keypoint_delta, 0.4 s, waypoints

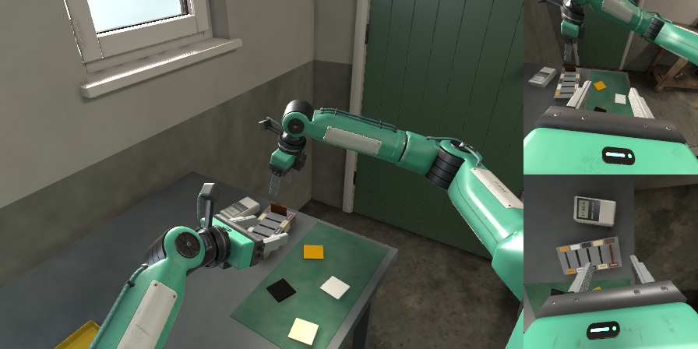R 22 555 863, -22 97 13, 51 0 86, 70. L -18 462 557, 64 36 68, 73 0 -69, 72. Camera 685, -3 52 86, 100 5 0

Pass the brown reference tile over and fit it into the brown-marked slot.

R505466497495500491505500508 L500500500
